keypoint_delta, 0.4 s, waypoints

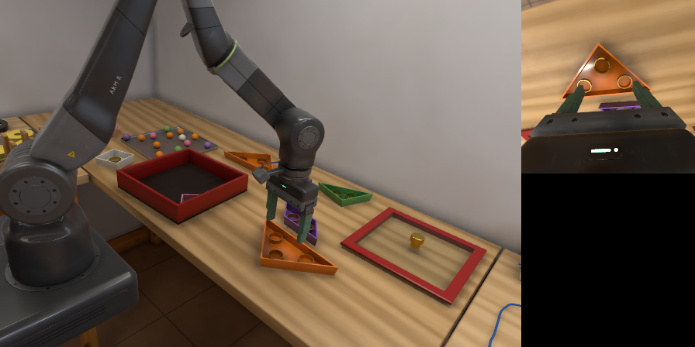R 98 465 699, -1 100 1, -64 -1 77, 90. Base. Camera 538, 4 44 90, 100 -9 0

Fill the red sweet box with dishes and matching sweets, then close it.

R505525497502499499500500498 B500500500
